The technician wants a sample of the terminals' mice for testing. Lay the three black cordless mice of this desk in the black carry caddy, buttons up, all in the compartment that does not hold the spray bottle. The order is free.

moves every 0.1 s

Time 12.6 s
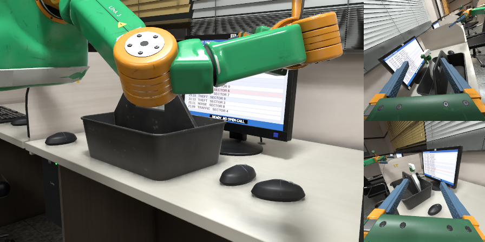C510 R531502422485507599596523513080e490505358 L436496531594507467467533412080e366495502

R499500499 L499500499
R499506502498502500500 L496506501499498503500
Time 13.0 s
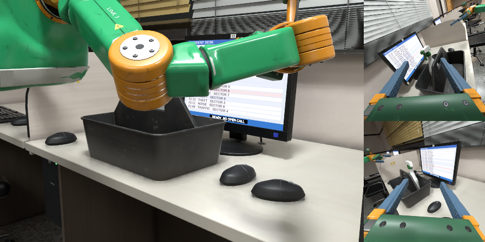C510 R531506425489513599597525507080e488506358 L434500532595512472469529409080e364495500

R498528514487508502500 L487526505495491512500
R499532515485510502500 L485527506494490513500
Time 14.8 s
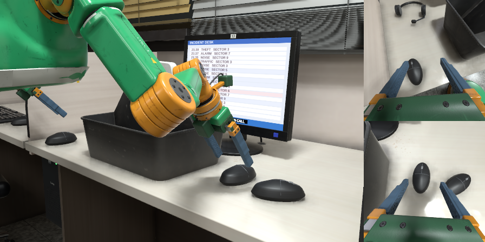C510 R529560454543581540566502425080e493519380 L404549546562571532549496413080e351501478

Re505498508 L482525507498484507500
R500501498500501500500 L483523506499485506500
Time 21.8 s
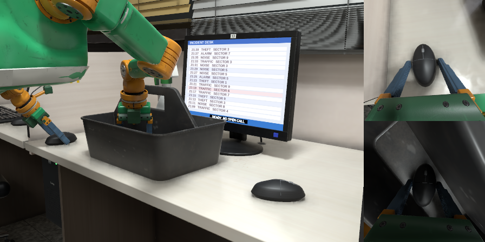C510 R468570496499598521600499509060e489503436 L400574555547578542567500426062e359507484

R500509498
R500506498 L501499499500500500494
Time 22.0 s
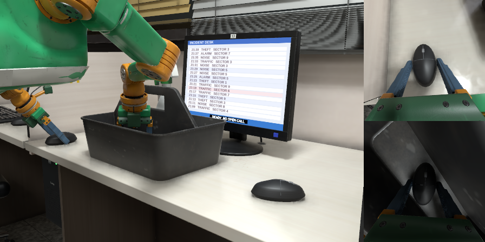C510 R469572496499598522600499509060e488504436 L400574555547578542567500426061e359507484

R500504499
R500501499
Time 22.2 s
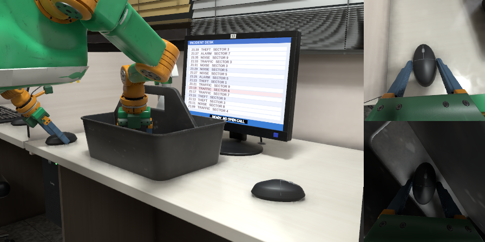C510 R469572496499598521600499509060e488504436 L400574555547578542567500426060e359507484

hold
L500500498500500500494
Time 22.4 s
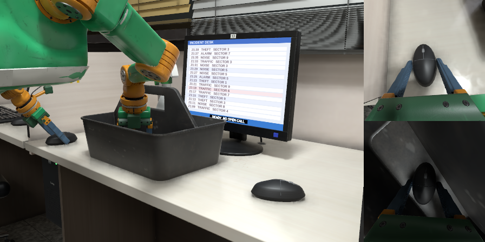C510 R469572496499598521600499509060e488504436 L400574555547578542567500426060e359507484

R500500498500500500510 L500498498
R500500498500500500509 L500488498500499500500
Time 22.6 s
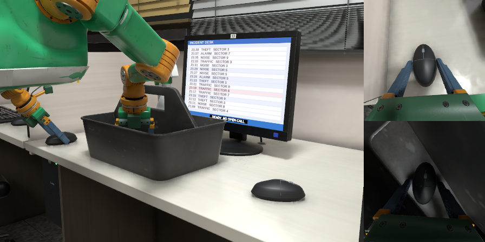C510 R469572496499598521600499509070e488504436 L400573555547578542567500426060e359507484

R500498499 L502476497500497500500
R500486499 L509469492500492500500
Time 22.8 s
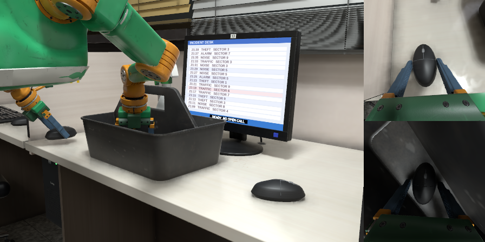C510 R468571496499598521600499509069e488504436 L400567555545578544570500429060e356504484

R500472498 L518465487499487500500e490491492
R501461498 L524465484499484501500e498503493
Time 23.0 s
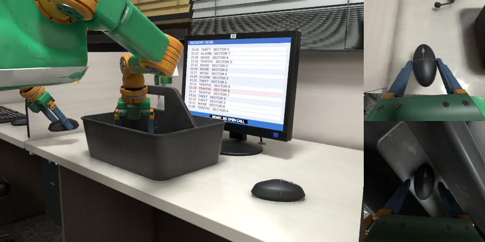C510 R468566496499598521600499508069e490502436 L403562552541579547575500434060e354502482

R501454498501502500500 L525469484498483501500e505509499
R504456496504508500500 L525473484497483501500
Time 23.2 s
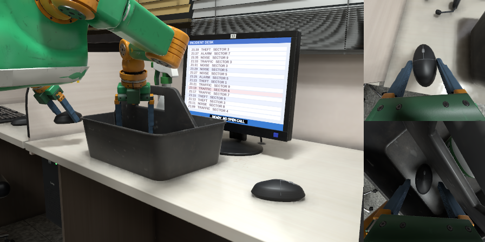C510 R469554495500597523600499505069e493498436 L410553548531580551585500448060e355504481

R508463493506513500511 L525476483496483501500
R514469488507516499500 L525478481495483502500
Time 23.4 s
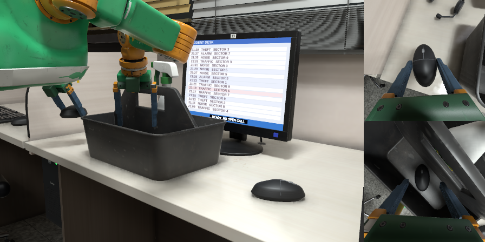C510 R470548494501596527600499498079e497495434 L414550545525582552590500456060e358505485

R518474483507517499500 L525480480494484502500
R521479479506517498500 L523482480492485502500
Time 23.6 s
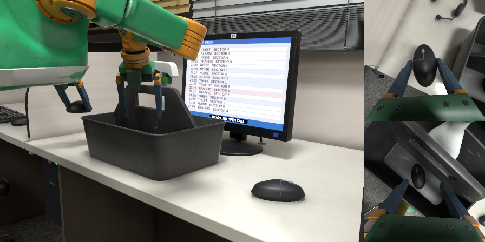C510 R475541490507594534598500482080e501494430 L421545540515585550596500470060e363504493

R523483476505518498500 L522485479491485501500
R525488475505518498500 L523486479491485501500e542504526
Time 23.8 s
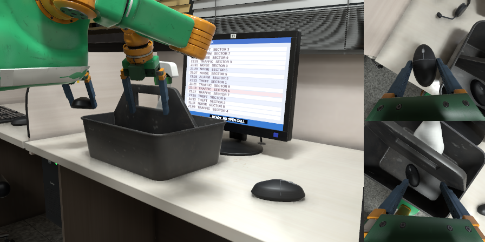C510 R480537485512592537595500469080e505493426 L426542536509588546598500482060e371505499

R526492475504518498500 L524487478490486501500e544499524
R526495474503518497500 L525488477489487501500e538485525
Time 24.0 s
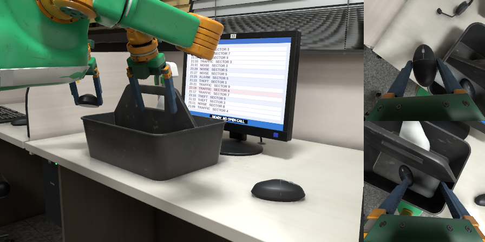C510 R486536479518591538590500457080e508494420 L431539531503592540600500492060e380505505

R526497474503518497500 L524490476488488500500e532474523
R527499475503518497500 L522491476488488499500e527474518
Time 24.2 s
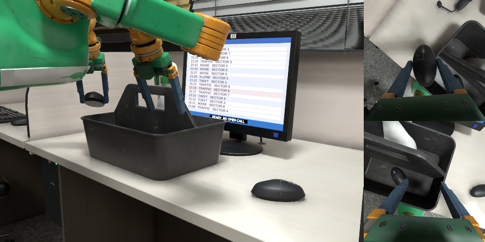C510 R492535474525589538584500445080e510494416 L436537527499595532600500502060e388500510

R527501474503519497500e508496480 L522493476487488499500e527480512
R527502474502519496500e508494481 L523494475487488498500e527486507
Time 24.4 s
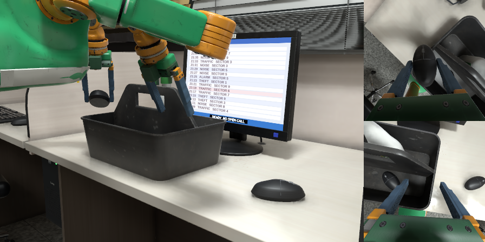C510 R498536469532588536575500434080e512493411 L441536522497597522599501511060e393495513

R527503475502518496500e507493482 L523495475488489498500e524491503
R527506476502518496500e505496482 L521497477491492498500e521494501
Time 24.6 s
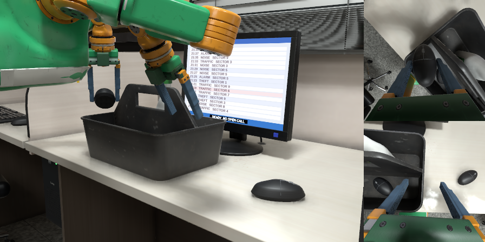C510 R504537464539586533566500425080e513492406 L446535516496599514598501519060e399493514

R528507476502519496500e503500482 L517498481494495498500e517495500
R527508476502519496500 L510498488e509498500
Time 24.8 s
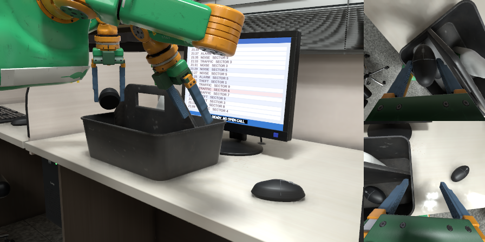C510 R510538459545584529555500416080e514492402 L449535513497599511598501522060e403492514

R526509476502518495500 L503499495e503499500
R526511477501518495500
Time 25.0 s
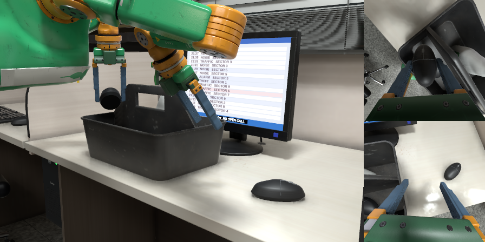C510 R514540455550583526546500411080e514493398 L449535512497599510598500522060e403492514

R527513478501519496494
R527514478501519496500
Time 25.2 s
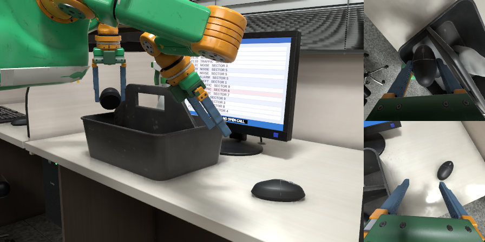C510 R520543451555581519533500406076e514494395 L449535512497599510598500522060e403492514

R527515478500518496494
R527517479500518496495
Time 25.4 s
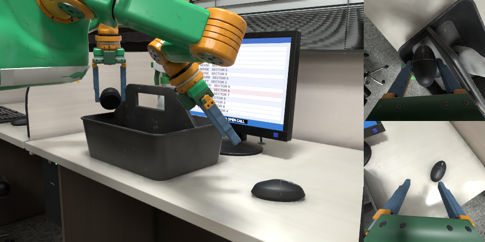C510 R528547446560580510517500401069e513495393 L449535512497599510598500522060e403492514

R527519480500519496500
R527521481500519497500
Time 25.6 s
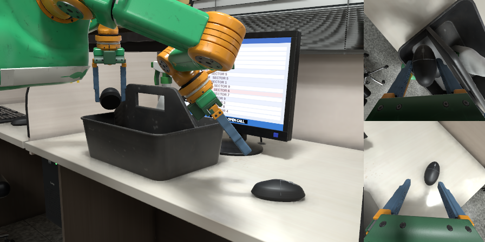C510 R534552442562578501502500400069e512497392 L449535512497599510598500522060e403492514

R526522482500518498511
R523520485500515499500
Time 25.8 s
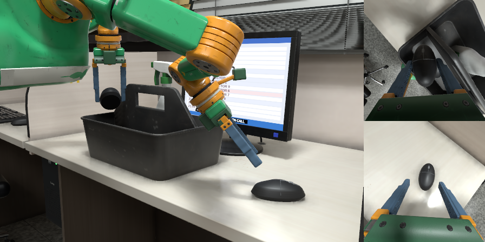C510 R539555439563578495492499400073e512498393 L449535512497599510598500522060e403492514

R518517488500512499500
R509510493500507499500
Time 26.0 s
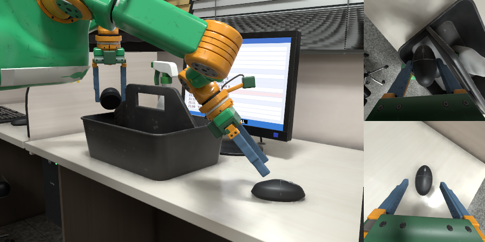C510 R544560436562577488481499402080e511500394 L450535512497599510598500522060e403492514

hold
hold
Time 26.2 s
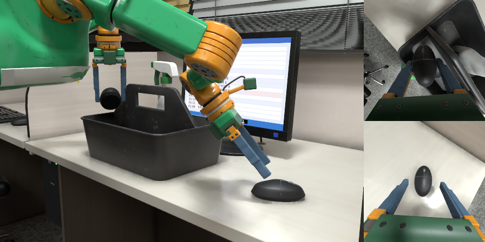C510 R544560436562577487481499402080e511500394 L449535512497599510598500522060e403492514

hold
hold
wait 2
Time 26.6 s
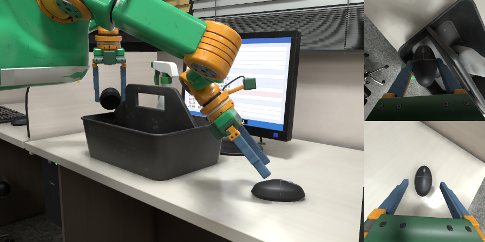C510 R544560436563577487481499402080e511500394 L449535512497599510598500522060e403492514

R499500501
hold
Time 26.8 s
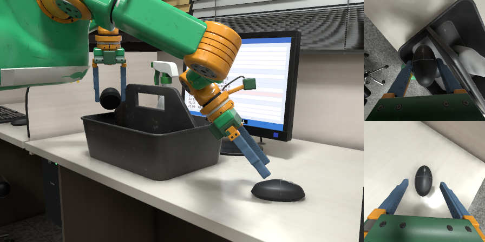C510 R544560436563577487481499402080e511500394 L449535512497599510598500522060e403492514

hold
hold
R505511498 L500513499e497499501
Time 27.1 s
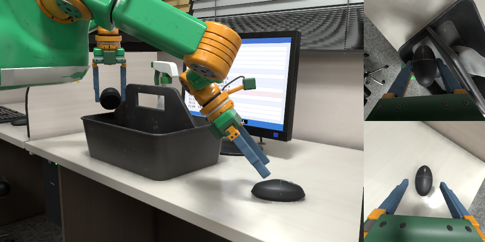C510 R544560436563577487481499402080e511500394 L449535512497599510598500522060e403492514

R511522497501500500500 L501527499e494500501
R513524496 L501537499e494505499
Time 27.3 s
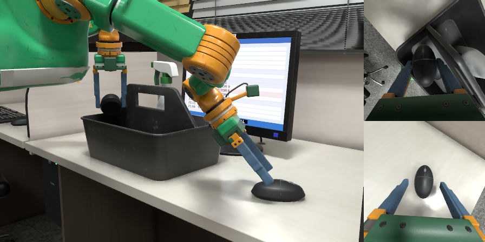C510 R546565436562577488481500402080e510502395 L450541512497599510598501522060e402492514

R511521497 L500544499
R508516498 L499547500
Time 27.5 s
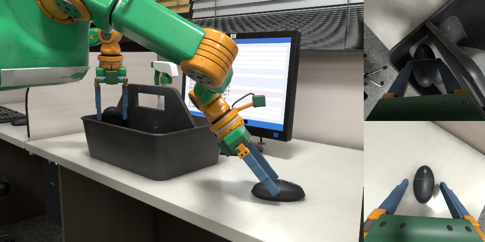C510 R549569435562577487481500402080e510503395 L450548512497599510598501522060e401495513

R505510498501500499494 L499546500
R502506498 L499537499
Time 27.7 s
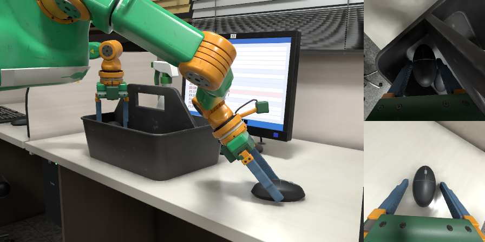C510 R551572435563577488481500402078e509504396 L450561512497599510598501522060e401499511

L499526499
R500500500500499500494 L499520499
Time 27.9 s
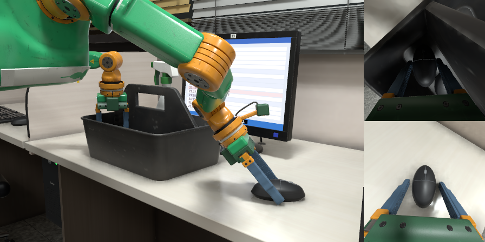C510 R551573435563577488481500402074e509504396 L450566512497599510598501522060e401501510

L499517499
R499500500500500500494 L499513500
